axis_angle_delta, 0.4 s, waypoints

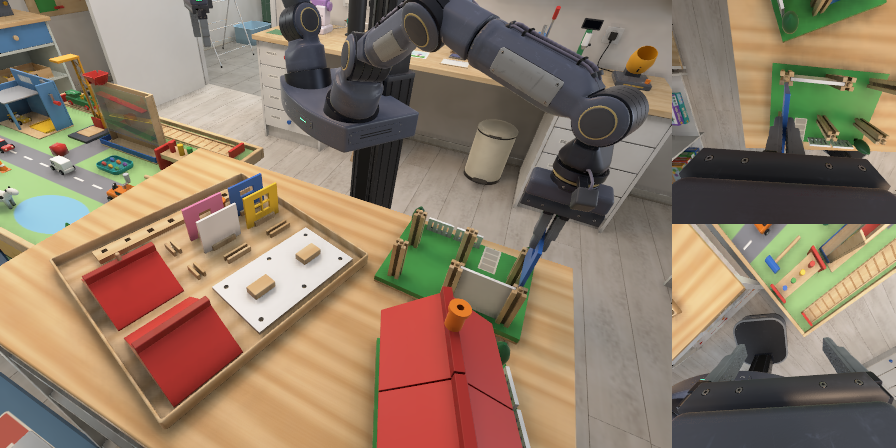R 373 -242 1050, 0 0 -100, 0 -100 0, 110. L 80 798 940, 0 1 -100, 51 -86 -1, 5. Base. Camera 620 1011 1345, -40 -65 -65, -87 49 4

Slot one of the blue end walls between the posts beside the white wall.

right position: 0.0 0.0 0.0; rotation: 0.88 -0.45 -0.13 0.1
left position: 0.0 0.0 -2.6; gripper: 0.0
base: 0.0 0.0 0.0
